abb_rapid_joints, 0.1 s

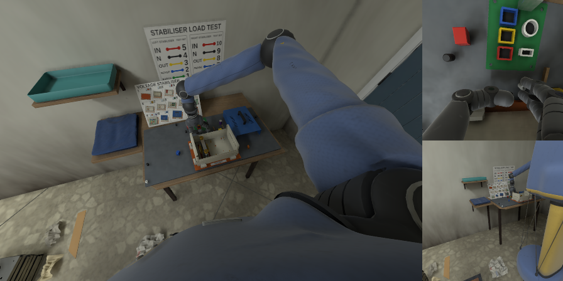R joints 92 23 -118 94 -69 -3 -110, 762 -129 811, 0 -12 -99, 0 -99 12, 23, tips 0 21 139, 15 68 178, -15 67 178. Torso joints 768. Base. Head -17 53. Camera 129 -27 1575, 58 -18 -80, -30 -96 0
MoveAbsJ [91.5,23.1,-118.4,93.6,-69.0,-2.9,-109.8], vmax, fine, tool0;
g_MoveTo 23.3;
Set_thumb [0.0,21.4,139.4];
Set_index [15.2,67.6,177.6];
Set_middle [-15.2,66.7,177.9];
Set_torso [767.6];
Set_base [0.0,0.0,0.0];
Set_head [-17.2,52.6];

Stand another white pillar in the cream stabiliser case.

MoveAbsJ [91.5,22.8,-119.2,93.4,-68.1,-2.8,-109.8], vmax, fine, tool0;
g_MoveTo 22.2;
Set_thumb [0.0,21.8,141.4];
Set_index [15.2,67.1,177.6];
Set_middle [-15.2,66.4,178.0];
Set_torso [764.7];
